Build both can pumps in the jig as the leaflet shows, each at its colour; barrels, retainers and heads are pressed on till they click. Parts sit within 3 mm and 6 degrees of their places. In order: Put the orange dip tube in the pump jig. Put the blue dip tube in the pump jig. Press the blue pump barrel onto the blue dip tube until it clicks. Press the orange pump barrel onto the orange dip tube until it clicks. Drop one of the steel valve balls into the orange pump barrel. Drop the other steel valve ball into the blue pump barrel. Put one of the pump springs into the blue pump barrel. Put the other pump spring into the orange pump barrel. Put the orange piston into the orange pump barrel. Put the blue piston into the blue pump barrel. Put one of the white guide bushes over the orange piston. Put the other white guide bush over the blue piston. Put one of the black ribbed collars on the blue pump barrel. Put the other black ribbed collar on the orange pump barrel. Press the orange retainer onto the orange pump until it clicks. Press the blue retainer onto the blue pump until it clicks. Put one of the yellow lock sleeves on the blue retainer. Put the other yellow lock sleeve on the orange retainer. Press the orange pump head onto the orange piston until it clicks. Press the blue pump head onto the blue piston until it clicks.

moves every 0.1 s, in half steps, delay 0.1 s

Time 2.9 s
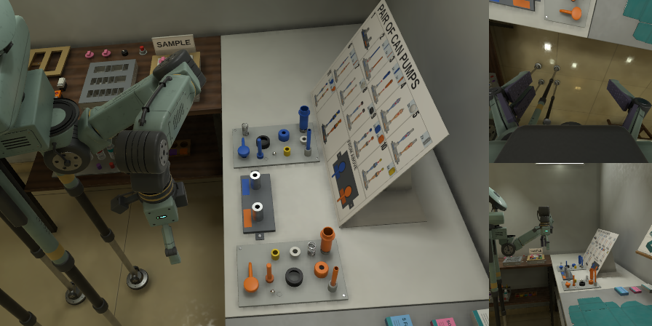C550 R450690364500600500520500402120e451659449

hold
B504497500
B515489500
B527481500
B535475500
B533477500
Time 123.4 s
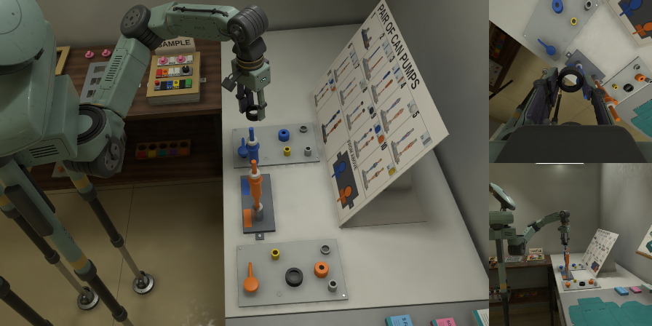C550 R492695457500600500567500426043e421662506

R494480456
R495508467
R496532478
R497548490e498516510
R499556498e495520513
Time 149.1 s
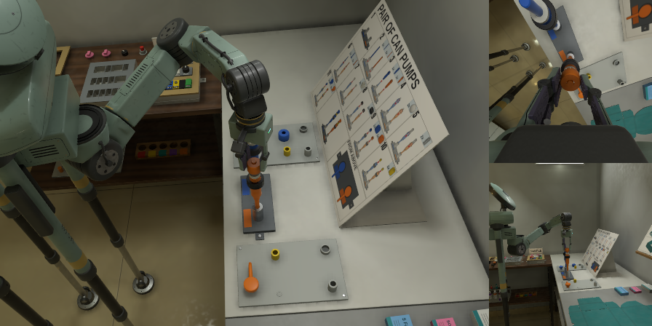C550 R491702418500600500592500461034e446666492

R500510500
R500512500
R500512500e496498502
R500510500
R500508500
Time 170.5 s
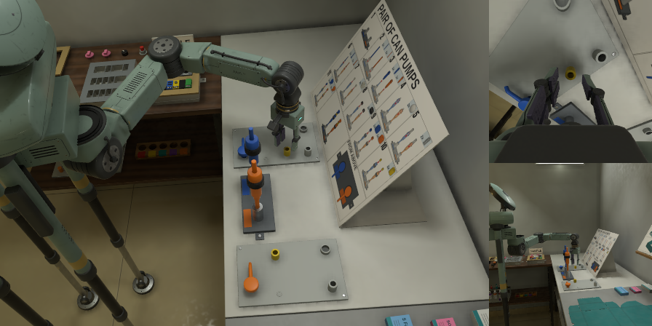C550 R515751477500600500579500439038e431691511

R500524500
hold
hold
hold
R500500500500500500480
R500500500
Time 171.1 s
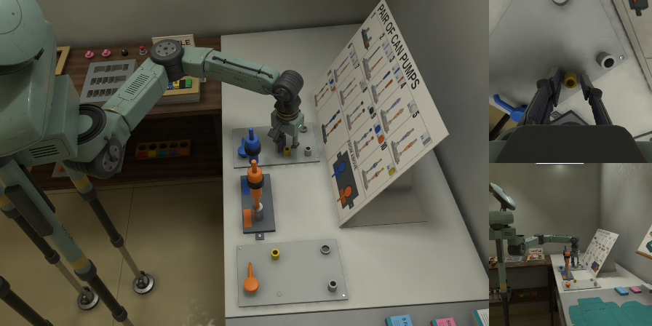C550 R515757477500600500579500439036e431693511

hold
hold
hold
hold
hold
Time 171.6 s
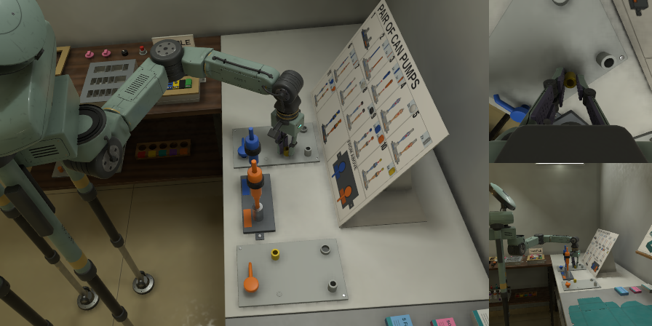C550 R515757477500600500579500439020e431693511

hold
R499488498
R499464498
R496438495
R491418491e496454495
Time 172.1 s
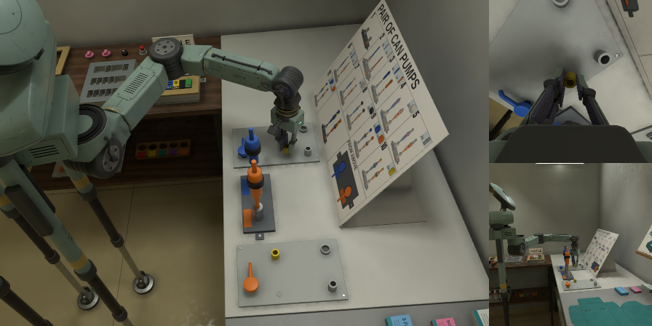C550 R515751476500600500579500439020e431692511

R485406483
R480402477
R473402468e493446490
R471404463
R467408460
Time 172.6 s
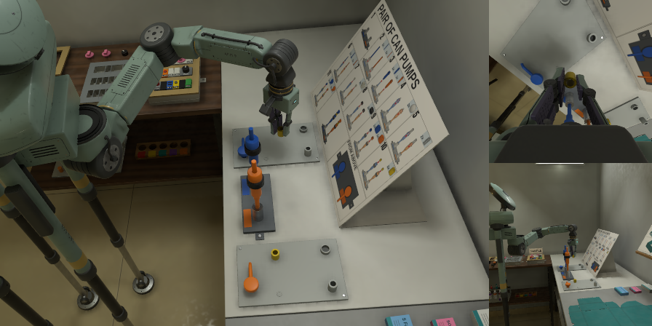C550 R510726470500600500579500439020e429679509

R465410457
R462416454e493452486
R460416450e491448482
R459418449
R456422446
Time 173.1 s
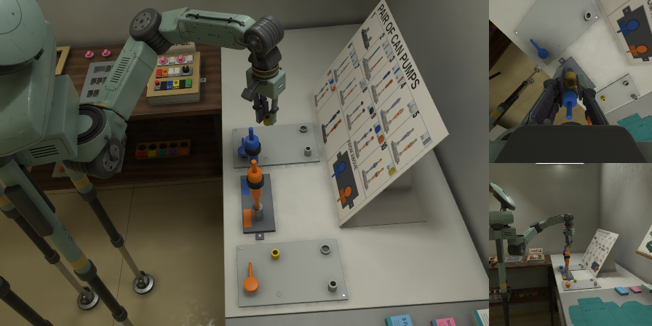C550 R499701458500600500579500439020e426666506

R458436451
R466458459
R475486468
R485512478
R493520490e495500503
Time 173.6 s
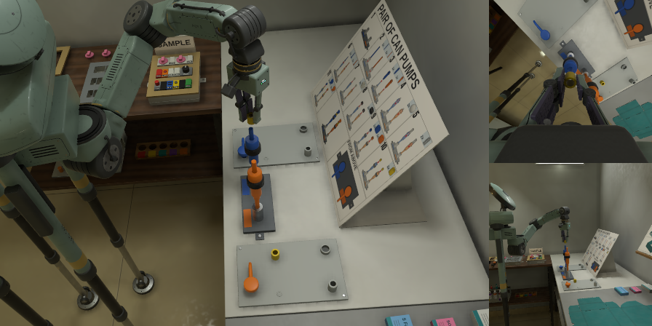C550 R490690446500600500579500439020e425658502

R497512499e495498503
hold
hold
R502502499
R500504500
R500508500
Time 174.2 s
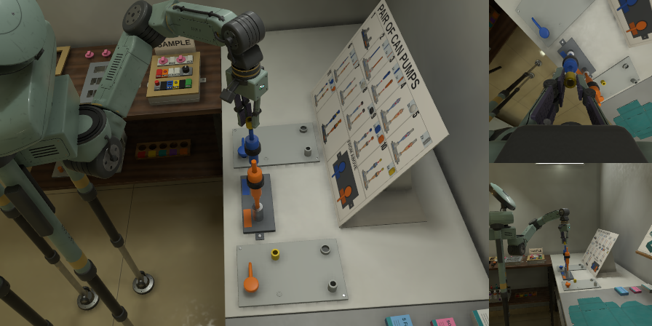C550 R490692446500600500579500439020e425658502

R500514500
R500518500
R501518502
R501524502
R500530500
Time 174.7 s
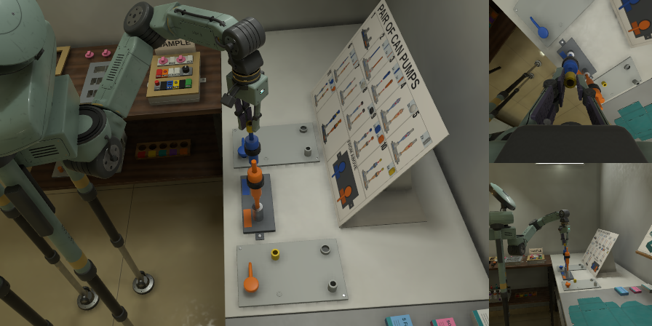C550 R490697446500600500579500439020e425660504

R500534500
R500532500
R500520500
hold
hold
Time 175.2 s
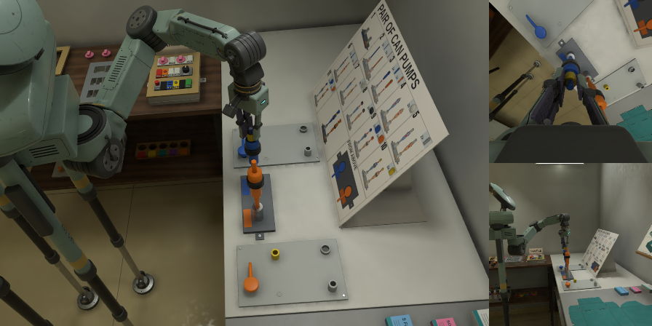C550 R490704446500600500579500439020e425663505

hold
R500500500500500500516
hold
hold
hold
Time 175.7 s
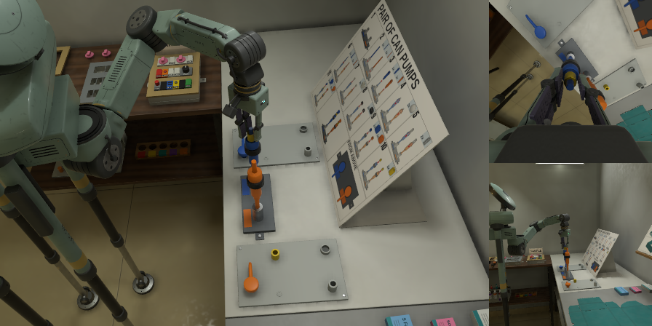C550 R490704446500600500579500439030e425663505

hold
hold
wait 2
R500486500
R500462500
R501446497e499470485
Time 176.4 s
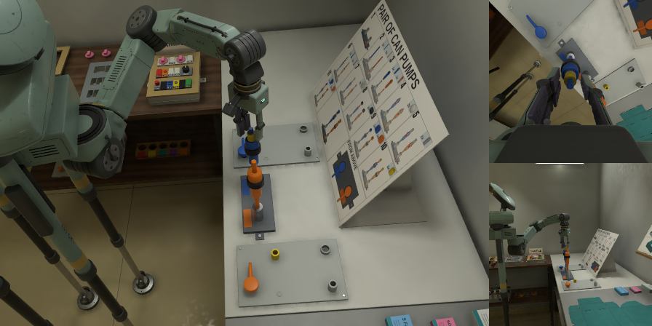C550 R490700446500600500579500439036e425662505

R501444493
R504452480
R507464465
R512476443
R515486421e561498461
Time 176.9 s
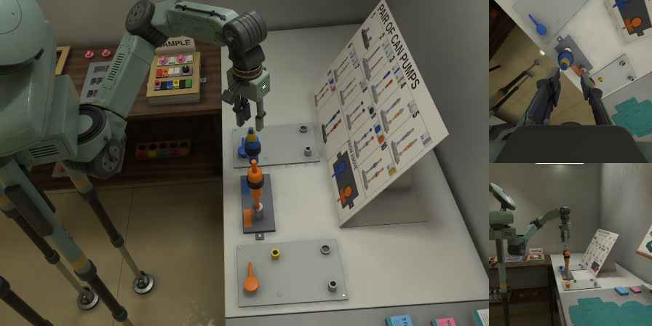C550 R491688438500600500579500439036e430655498

R518496404e572502451
R521508398e568498444
R520514404e571512445
R516518419e562518454
R513524431e545510460
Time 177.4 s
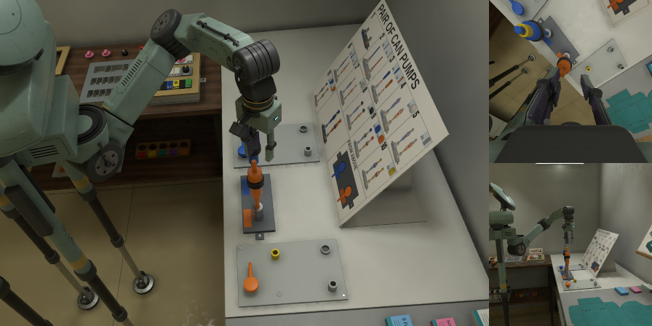C550 R496690414499600500579500439036e446656486

R510530439
R509540442
R510548448
R510556453
R508564458
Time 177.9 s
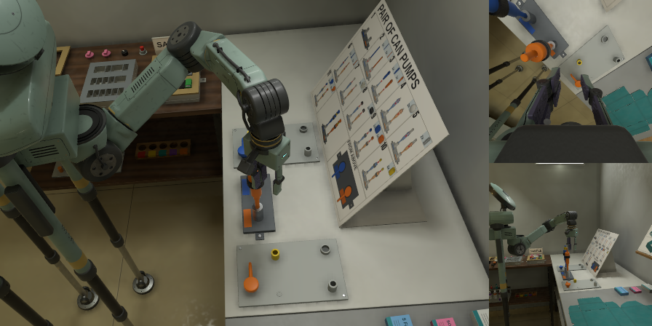C550 R499700398500600500579500439036e456659476

R507568465e522522485
R506576471e521524488
R504584476e521532492
R506592479e521540497
R503598483e521542497
